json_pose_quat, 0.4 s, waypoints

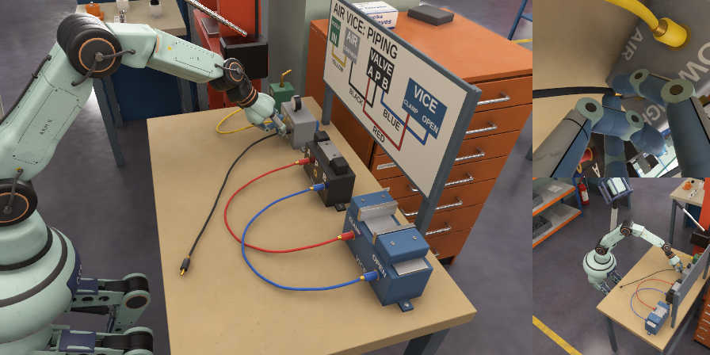R 666 171 54, 62 -3 -78, 78 -3 62, 17, tips 0 27 99, 10 -6 140, -10 -5 140. Base. Camera 342 -771 711, 22 73 -64, 96 -28 1
{"arm": {"position": [0.666, 0.171, 0.054], "rotation": [0.238, 0.682, 0.654, 0.226], "gripper": 0.017, "thumb": [0.000, 0.027, 0.099], "index": [0.010, -0.006, 0.140], "middle": [-0.010, -0.005, 0.140]}, "base": [0.000, 0.000, 0.000]}

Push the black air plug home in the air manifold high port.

{"arm": {"position": [0.654, 0.173, 0.050], "rotation": [0.239, 0.682, 0.653, 0.228], "gripper": 0.001, "thumb": [0.000, 0.028, 0.099], "index": [-0.003, -0.002, 0.135], "middle": [0.007, -0.002, 0.132]}}
